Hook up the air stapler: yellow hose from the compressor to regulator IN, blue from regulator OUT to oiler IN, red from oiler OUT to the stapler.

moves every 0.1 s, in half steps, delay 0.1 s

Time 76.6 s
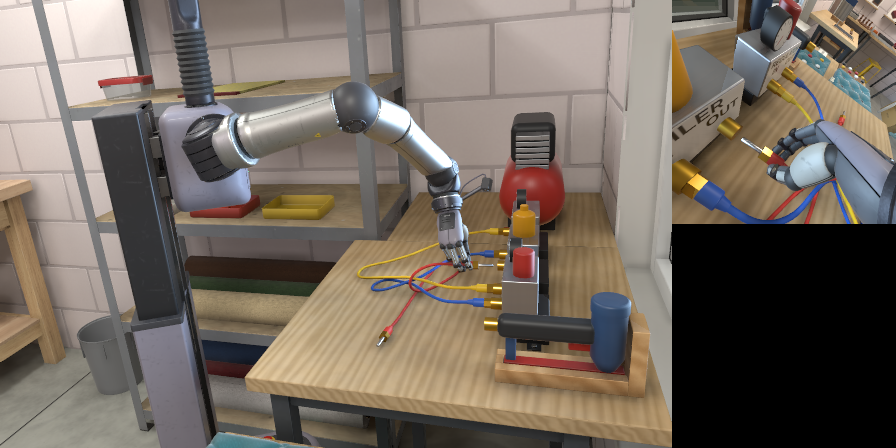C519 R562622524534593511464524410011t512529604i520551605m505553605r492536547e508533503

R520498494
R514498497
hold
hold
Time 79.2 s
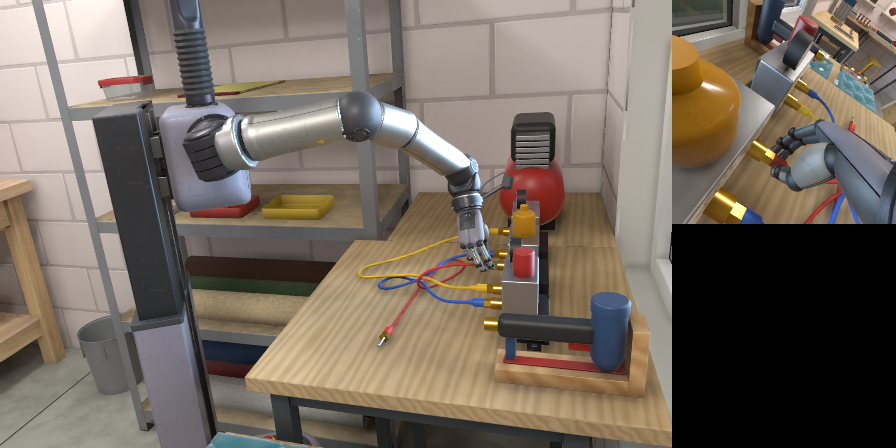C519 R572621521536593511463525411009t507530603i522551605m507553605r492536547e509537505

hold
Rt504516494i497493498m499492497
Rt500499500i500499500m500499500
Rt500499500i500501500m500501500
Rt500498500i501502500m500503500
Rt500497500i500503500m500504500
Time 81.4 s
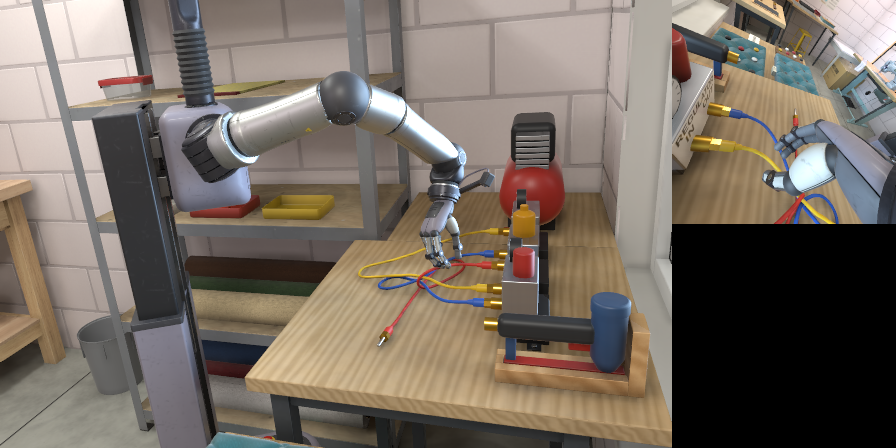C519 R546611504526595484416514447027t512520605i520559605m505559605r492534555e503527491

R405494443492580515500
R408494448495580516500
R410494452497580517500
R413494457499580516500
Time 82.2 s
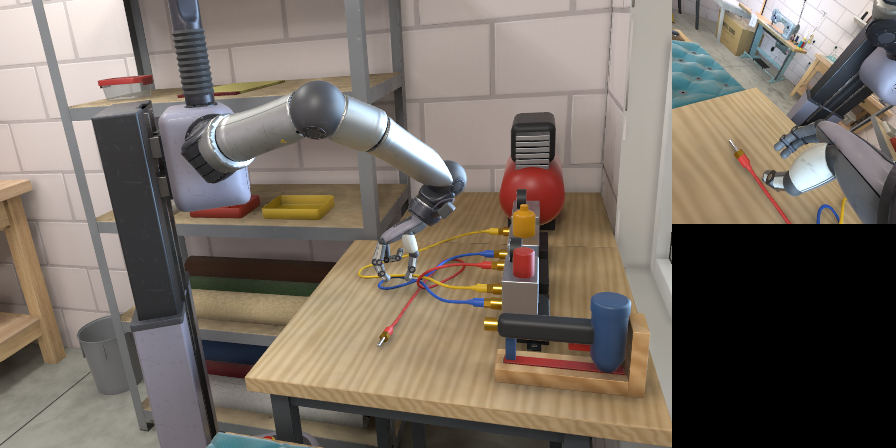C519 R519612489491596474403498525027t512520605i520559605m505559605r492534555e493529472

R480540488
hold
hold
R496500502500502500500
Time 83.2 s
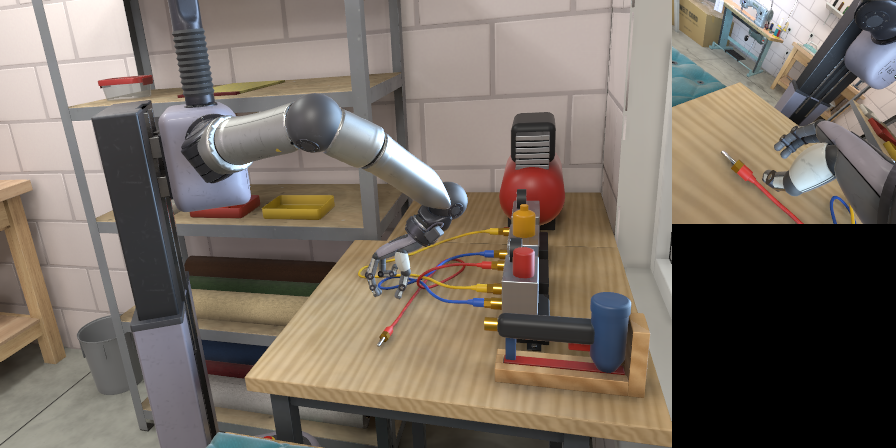C519 R517618487485596477407495537027t512520605i520559605m505559605r492534555e493534470

R494570479502510499500
R494564483
R494556488
R495546494499502498500
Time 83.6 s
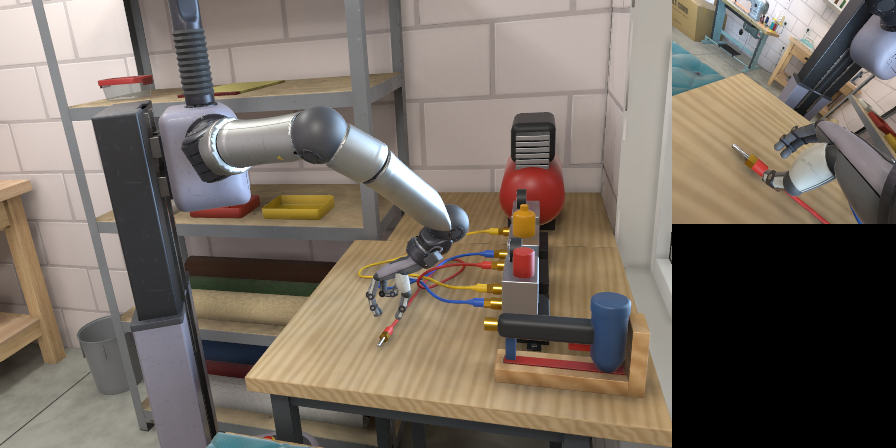C519 R516628484484596479409494542027t512520605i520559605m505559605r492534555e494539470

R495538496
R496526497
hold
hold
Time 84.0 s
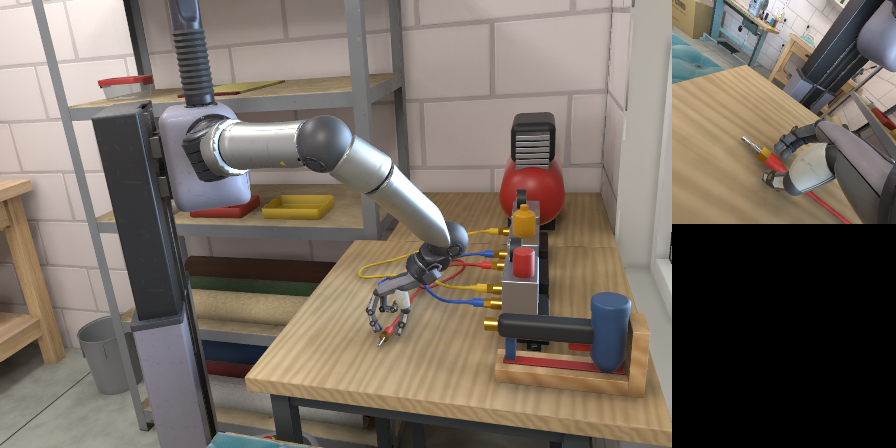C519 R515634483485596478410495542027t512520605i520559605m505559605r492534555e495542471

hold
hold
Rt500505500i500496500m500495500
hold
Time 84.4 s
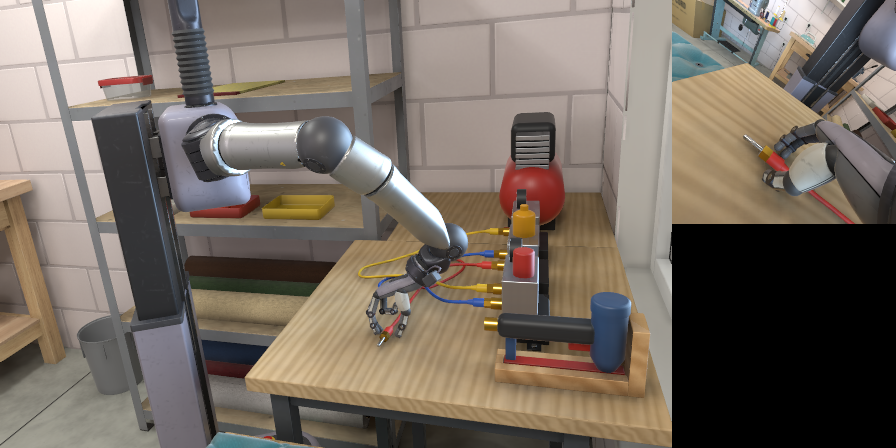C519 R516634483485596478409495542026t512520605i520558605m505558605r492534555e495542471

Rt500505500i500496500
Rt500505500i500496500m500495500
Rt500505500i500496500
Rt500505500i500495500m500496500
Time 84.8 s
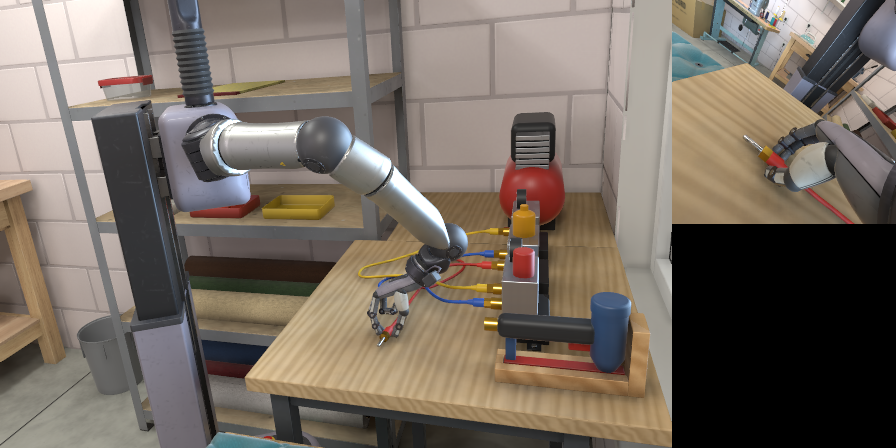C519 R515634483485596478409495542015t513526605i520553605m505554605r492534555e495542471

R500500500t500500499i500499500m500495500
R500498500t500506498i499498499m500498499
R500486500t501514496i499495498m500496498r500500498
R500472500t502521493i498492497m499493496
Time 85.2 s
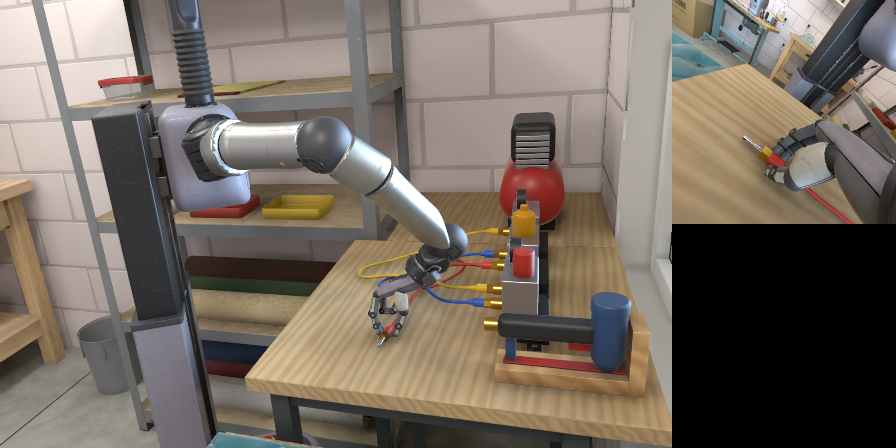C519 R515634483485596478409495542012t512527604i520552605m505552605r492534555e495542471

R498454501t502517494r500500497
R498444501t501513496i499493498m500494498
R496454502m500494498r500500498
Rr500500498
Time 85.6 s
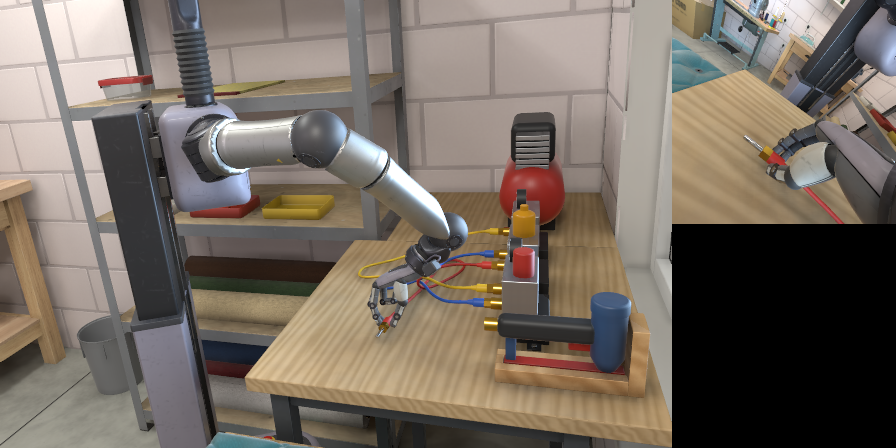C519 R515628483485596478409495542011t513528604i520552605m505552605r492534552e493539469

Rr500500498
R498494501
Rr500500498
hold
R498496496500498500500
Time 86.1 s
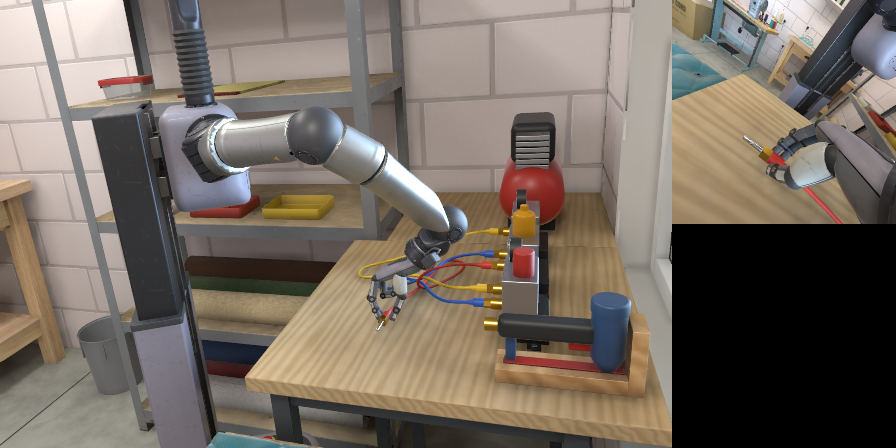C519 R515626483485596478409495542011t512528604i520552605m505552605r492534549e492537468

R493486474499490498500r500501498
R486476446498478496500
R481470429497466495500
R480472425497458495500
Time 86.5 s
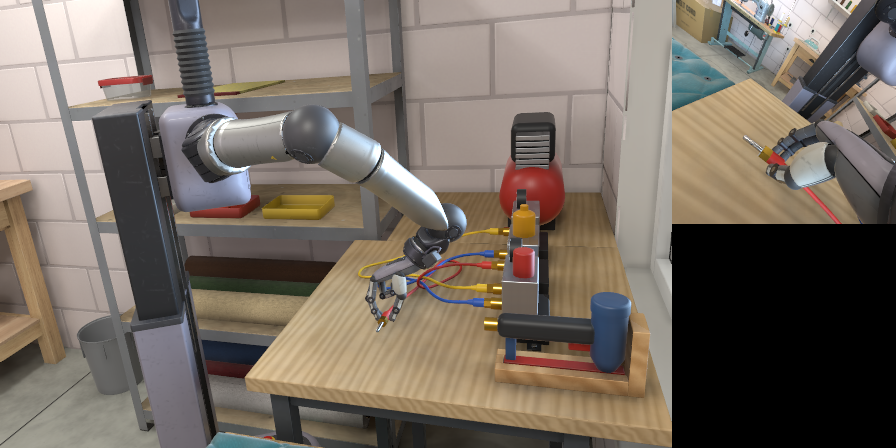C519 R514623477488597477406497534011t512528604i520552605m505552605r492535547e489536465

R481476431496452493500r499501500
R483480437496450493500t502515495m500493497
R486482442498450492500t502513496
R489482447498450492500
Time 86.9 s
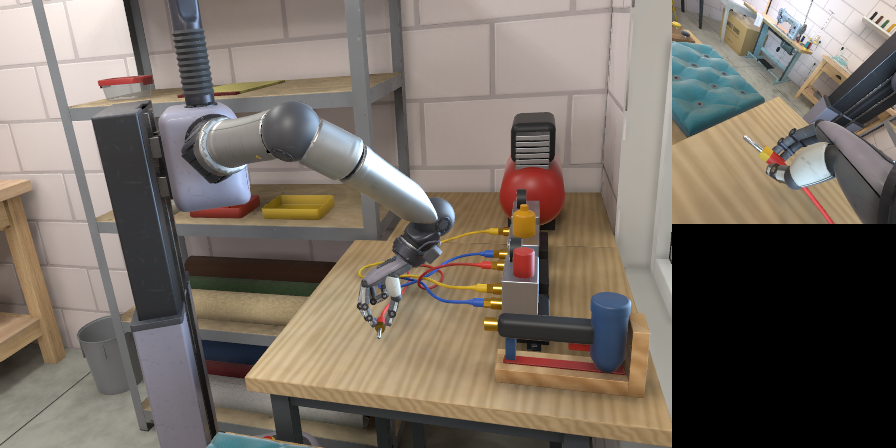C519 R512621468497596474401500513011t512528604i520552605m505552605r491536547e484534461

R494484454498448492500
R497484459498448492500e462490479
R502486465499448494500
R508486471501450493500
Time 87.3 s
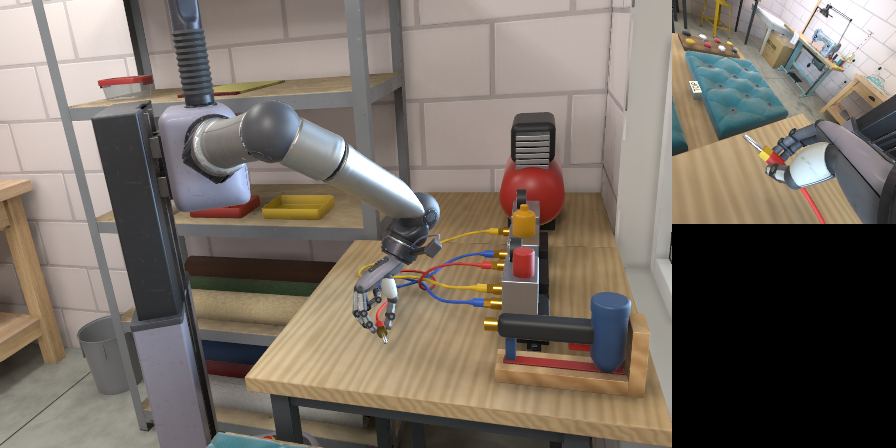C519 R512618459510596475402505483011t513528605i520552605m505552605r491536547e476532456

R512488476501450493500
R515488481501450493500
R519488484501448493500
R520488487501448493500
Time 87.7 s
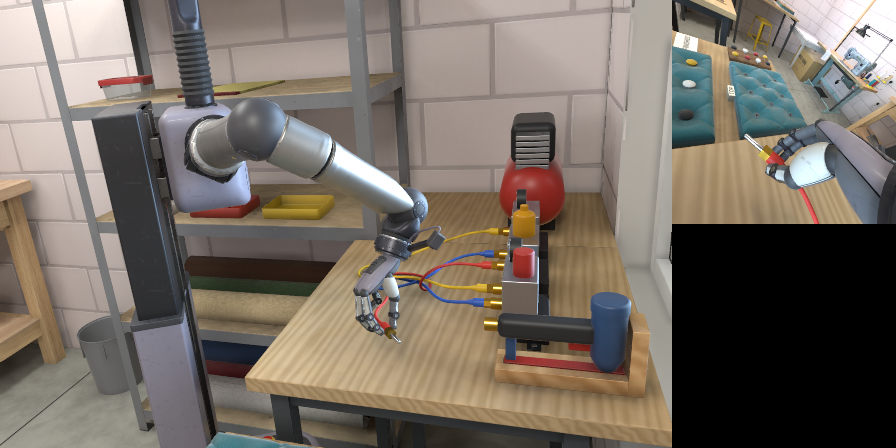C519 R514617456519596479410509458011t513528605i520552605m505552605r491536547e471530454

R524488490503448492500
R525488492503450492500e485474501
R529490494504450491500e491462509
R530490498505450493500t500513496m500495498e497454517
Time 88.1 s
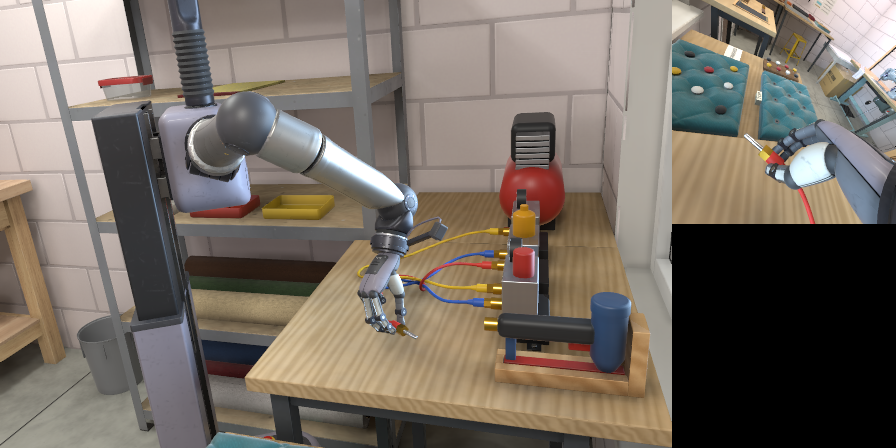C519 R518615454527595486423513438011t513528605i520552605m505551605r491536547e469528454

R532492501505448493500e503450523
R536492504507448492500e507452526
R538494508508450494500e508456525
R543494509508450494500t500514495m499494497e511462526
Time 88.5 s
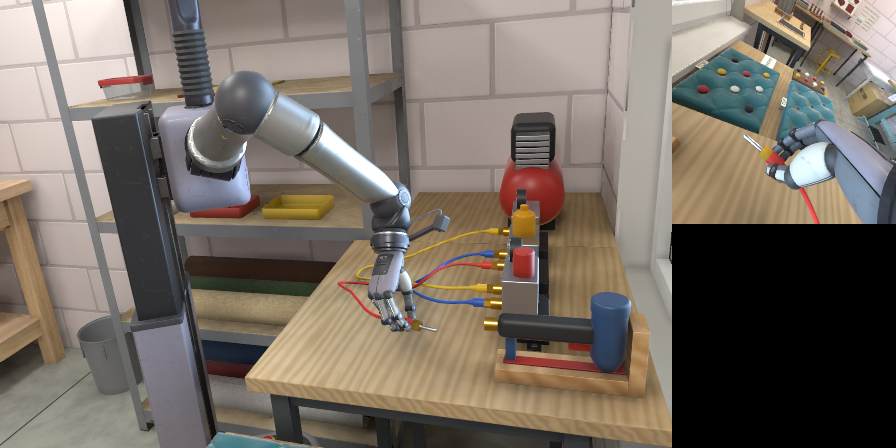C519 R524614455534594499445518418011t513528605i520552605m506552605r491536547e469519458

R551498508508454494500t500516494i499492498m499493497e516474523
R557500502508460494500t501518493i499491497m499492496e517490516
R559502497507472496500t501519493
R554502492t500515494i499492497m500493497
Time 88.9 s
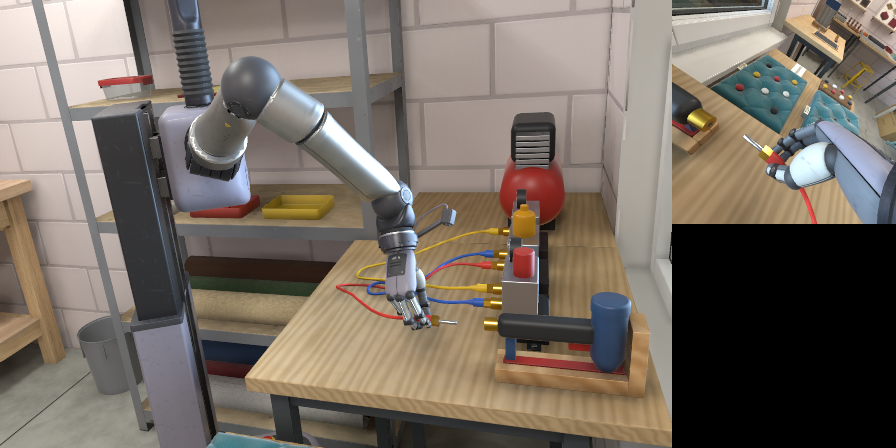C519 R532614456535593510465523409011t513528604i520552605m505551605r491536547e472517461

R539500493t501517493i498491497m500492496
R522500495t501518493
hold
Rt500513496i499494498m500495498
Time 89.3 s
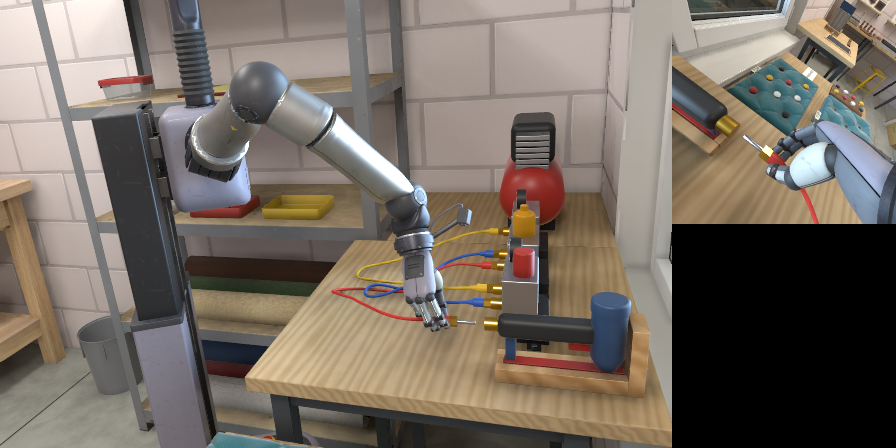C519 R537615454535593512468524409011t513528604i519552605m505551605r491536547e474518461

hold
hold
hold
R503500501500498500500
R507500501500494500500
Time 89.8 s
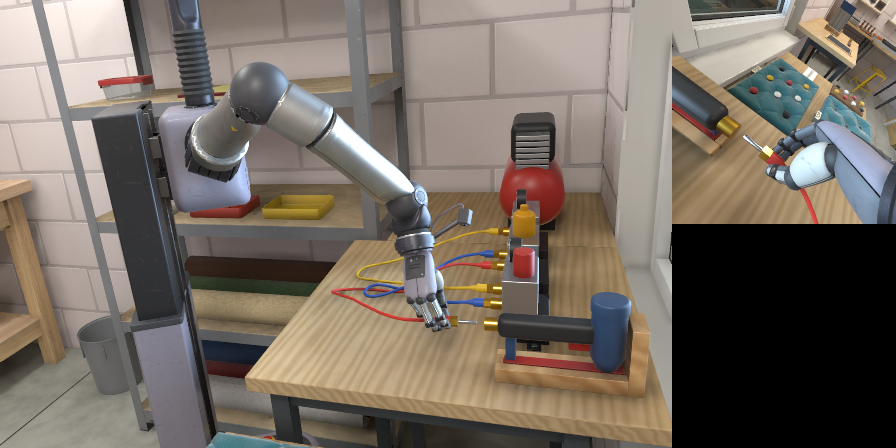C519 R537615454535593512468525409011t512528604i519552605m506552605r491536547e474519461

R513500498
R518500495
R520500494
R520498494
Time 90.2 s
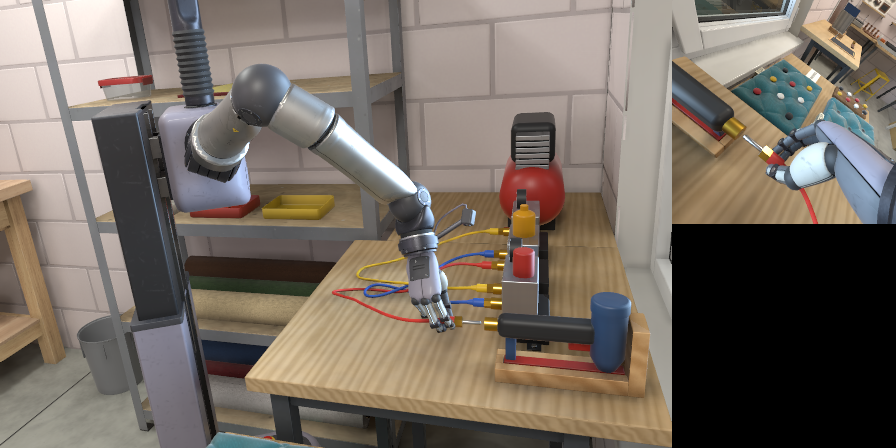C519 R539615454535593513470525408011t512528604i519552605m506552605r491536547e475519461

R514498497
hold
hold
hold
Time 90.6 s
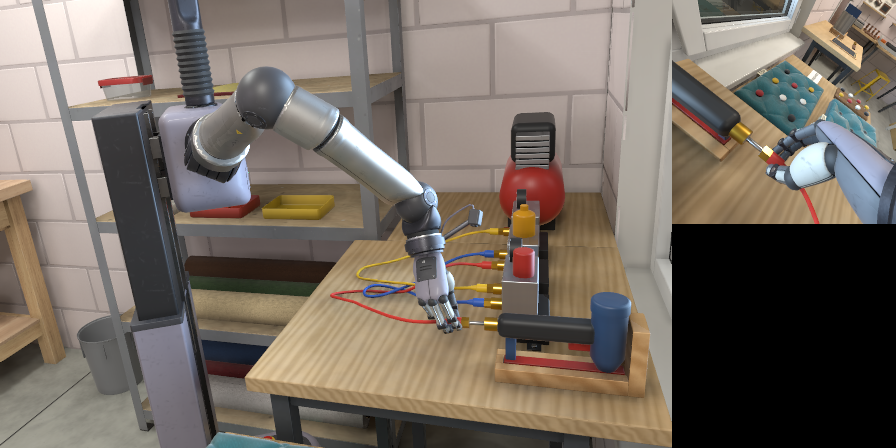C519 R541615453535593513470525408011t512528604i519552605m506552605r491536547e476520461

hold
R510498497
R520498494t502520493i499491497m499491496
R528498493t502523490i499489496m499490495
R534498492t503524489i499488495m499489494
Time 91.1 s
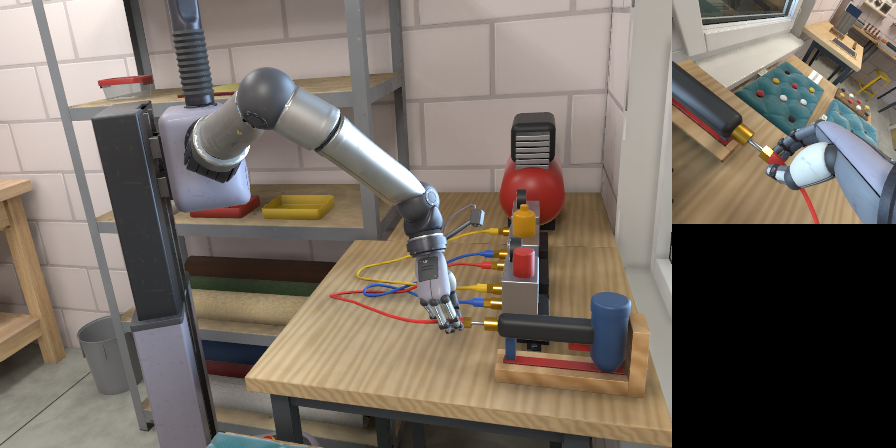C519 R542615453535593513470525408011t512528604i519552605m505552605r491536547e477521461

R538498492t504527487i498487495m499487494
R542498490t505530485i498486494m500486493
R544498489t506532484i498485494m500486493
R548500489
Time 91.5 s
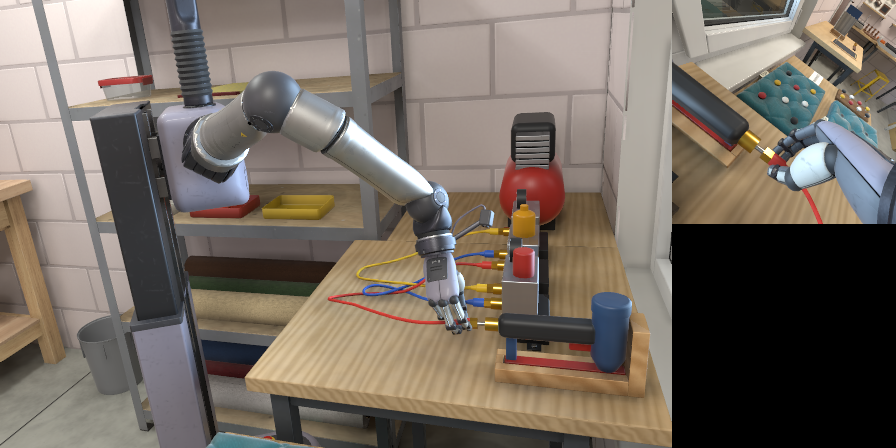C519 R545615452534593513469524408010t510528604i519551605m504551604r491536547e479523462

R543500492t507532483
R531500495
R513500500499498498500
R500500504
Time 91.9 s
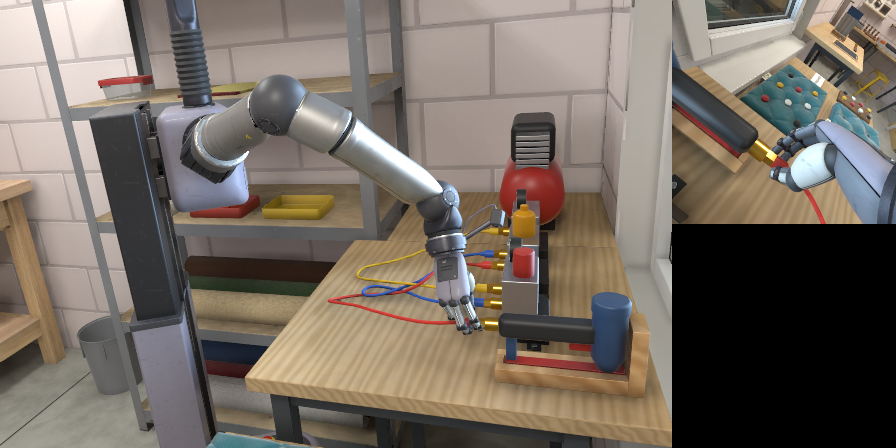C519 R549615450534593513469524408010t506528604i520551605m504551604r491536547e482524463

R493500508
R488500508
R490500507
R492500506
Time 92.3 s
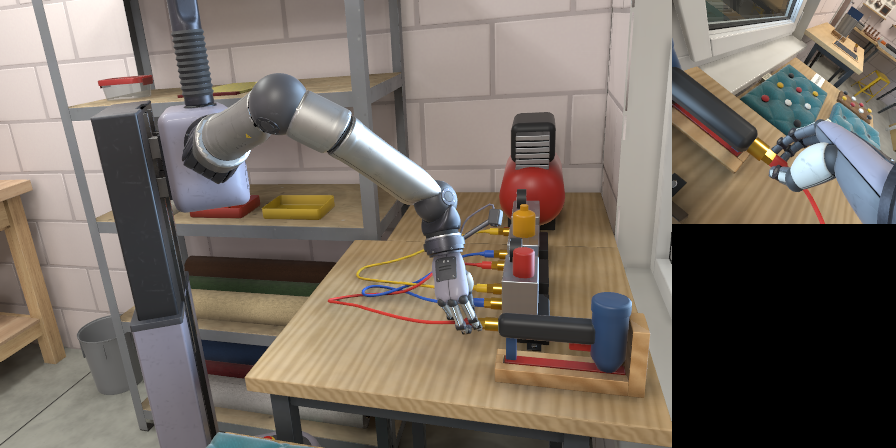C519 R548615451535593513470524408010t509528604i521551605m505551604r491536547e480523463

Rt507532483
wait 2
Rt503517494i498492497m500493497
Rt500499500i500499500m500499500
Rt500498500i500501500m500501500
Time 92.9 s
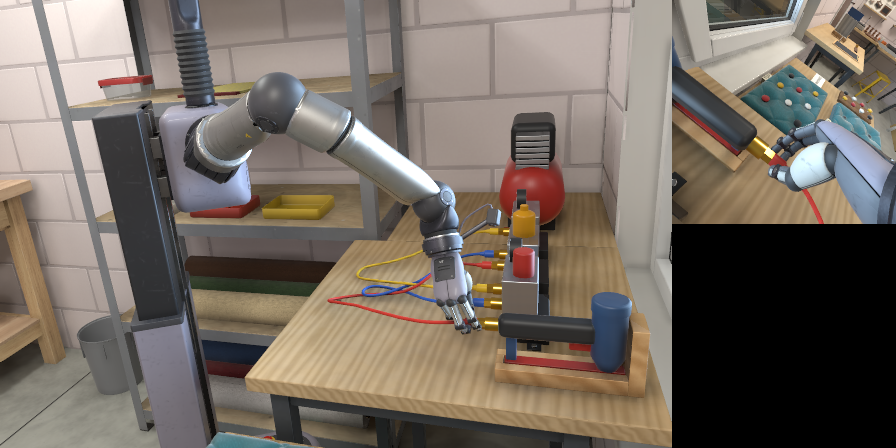C519 R548615451535593513470524408011t509528604i522552605m505551605r491536547e480523462

Rt500498500i500502500m500502500
Rt499497500i500504500m500504500
Rt500492500i500508500m500508500r500499502
Rt502487500i499511500m500512500r500499504
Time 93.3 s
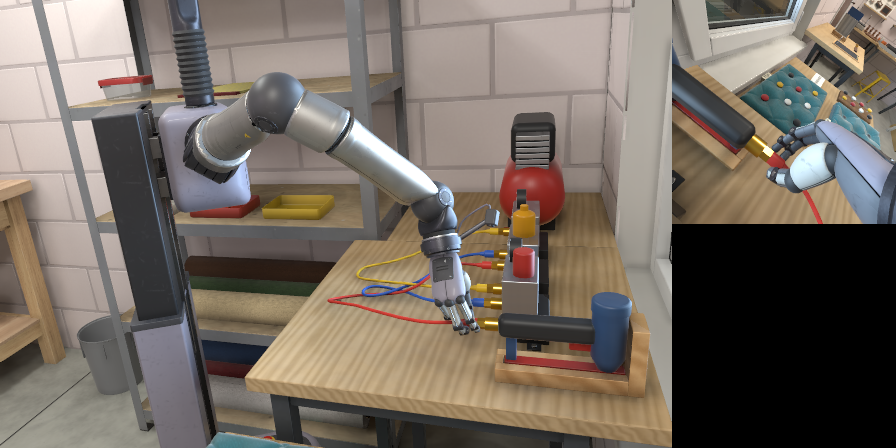C519 R547615451535593513470524408019t509524604i522556605m505555605r491536547e480523462

Rm500509500r500499504
Rt502494500i499504500r501499505
Ri499501500r501499504
Rt501500500r500499503
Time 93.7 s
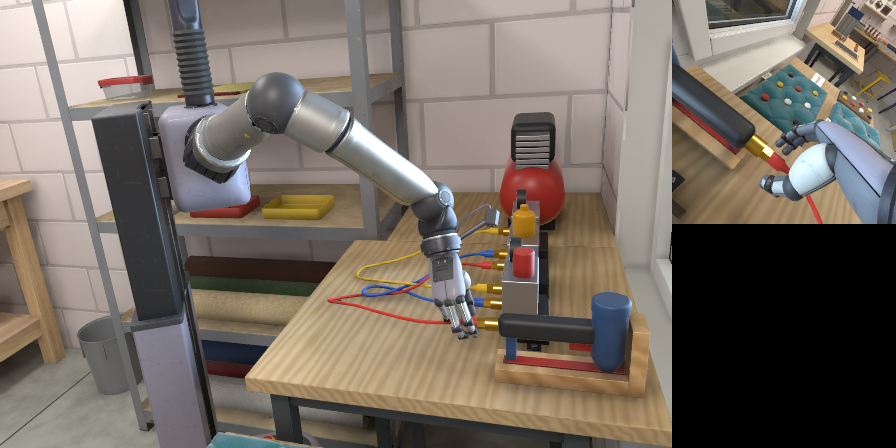C519 R547615451535593513470524408039t512513604i521565605m505565605r491534552e480523462

Rr500500502
R493484504
R483460506
R468436512500496500500
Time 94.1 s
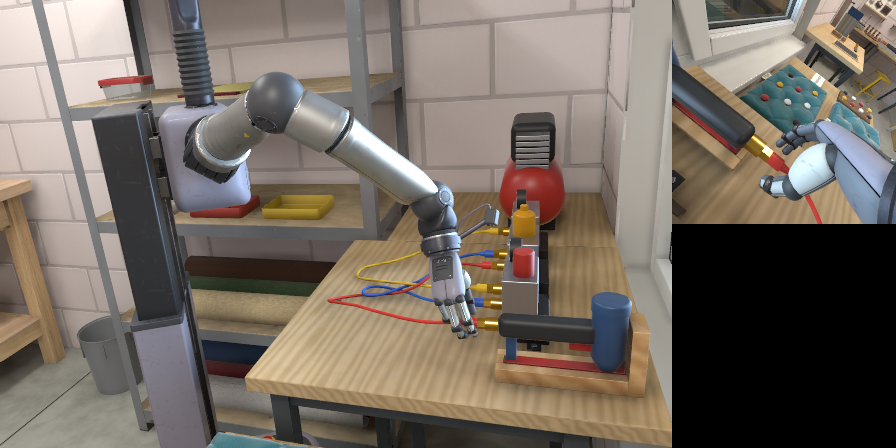C519 R547614451535593513470524408040t512513604i520565605m505565605r492534555e479523462

R450424517502492499500
R433424523502484499500e428428501
R420432528504478500500e435398536
R407440530504472500500e453366587
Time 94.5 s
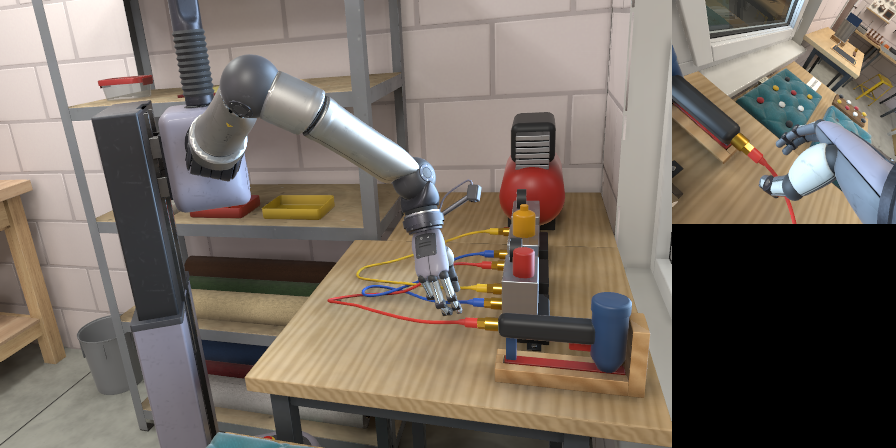C519 R540604454535593516475525406040t512513604i520565605m505565605r492534555e471516461

R401442531505472502500e466354630
R397442531505470502500e472364656
R397442531505470502500e474388664
R415450523504476500500e477422640
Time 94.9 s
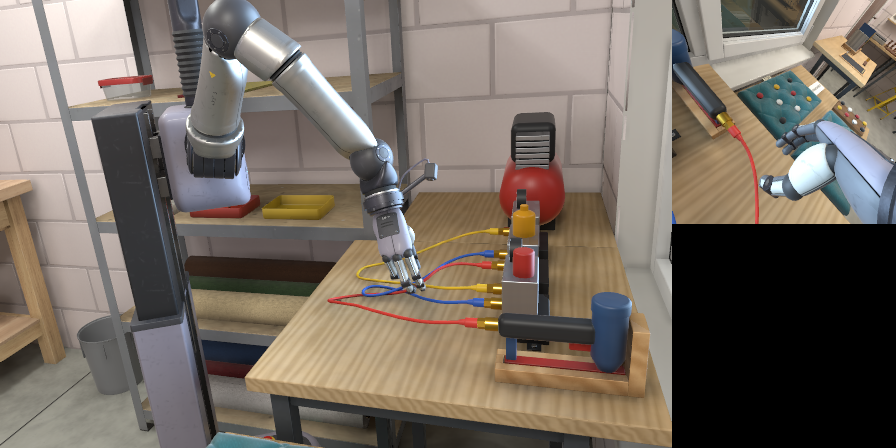C519 R523594460530592525492528404040t512513604i520565605m505565605r492534555e464490483

R446464514501484497500e484456591
Re492480545
hold
hold
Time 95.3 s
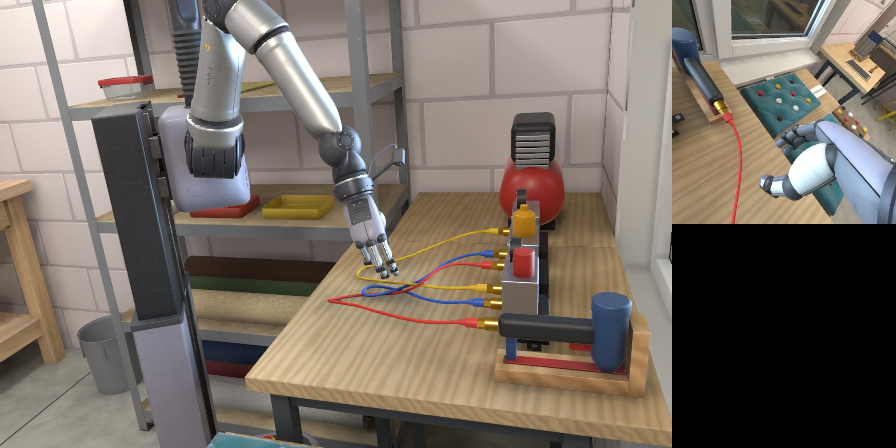C519 R517590461530592527499529404040t512513604i520565605m505565605r492534555e462485494

hold
hold
hold
R499500503
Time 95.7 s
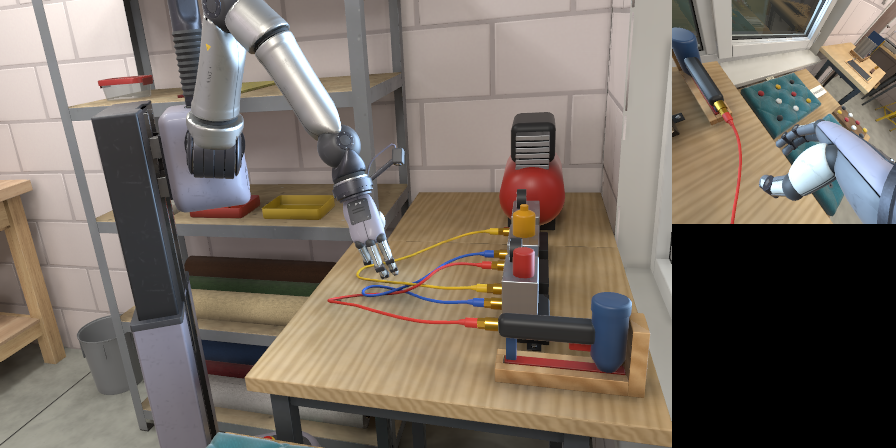C519 R516590461529592527499529404040t512513604i520565605m505565605r492534555e462485495

hold
hold
hold
hold
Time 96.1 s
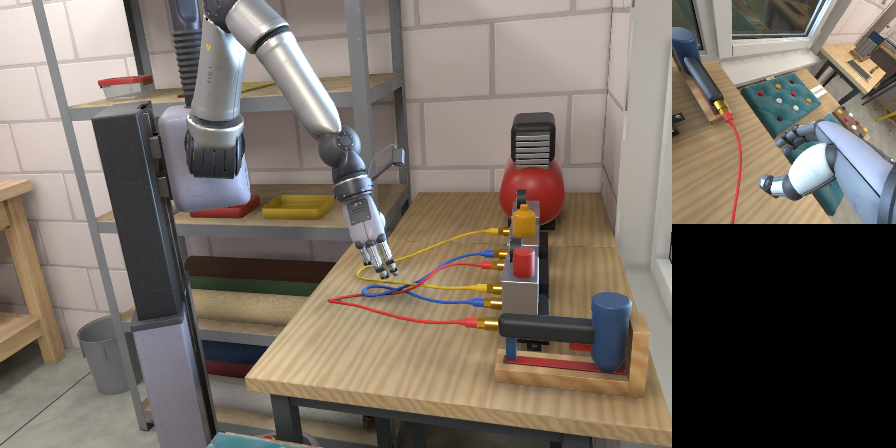C519 R516590461529592527499529404040t512513604i520565605m505565605r492534555e462485495

hold
hold
hold
hold
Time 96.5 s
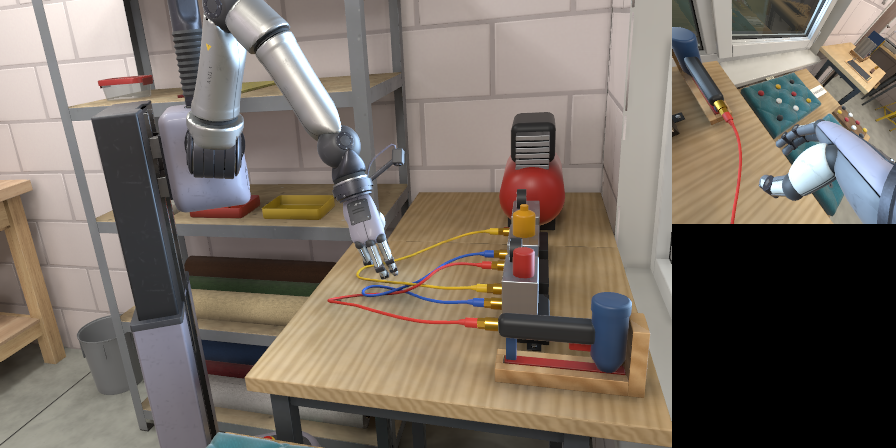C519 R516590461529592527499529404040t512513604i520565605m505565605r492534555e462485495

done
